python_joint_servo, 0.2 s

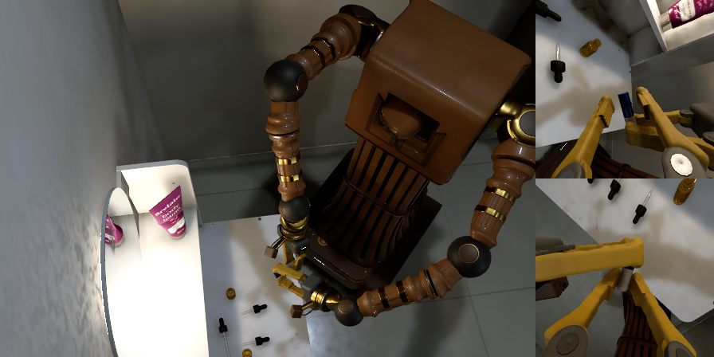R joints 116 2 29 91 118 16 -94, 542 -40 121, 28 26 -92, -32 -88 -34, 14. L joints 75 14 76 50 -15 -45 -20, 585 -44 119, 4 -90 -44, -19 -43 88, 36. Torso joints 386. Camera 919 124 1475, -35 -24 -90, -61 80 2
right.servo_j([2.024, 0.040, 0.506, 1.583, 2.065, 0.280, -1.633])
right.gripper.move(0.014)
left.servo_j([1.309, 0.248, 1.330, 0.881, -0.259, -0.780, -0.343])
left.gripper.move(0.036)
torso.move(0.386)

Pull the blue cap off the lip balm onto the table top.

right.gripper.move(0.000)
left.servo_j([1.306, 0.246, 1.332, 0.873, -0.258, -0.785, -0.346])
left.gripper.move(0.000)
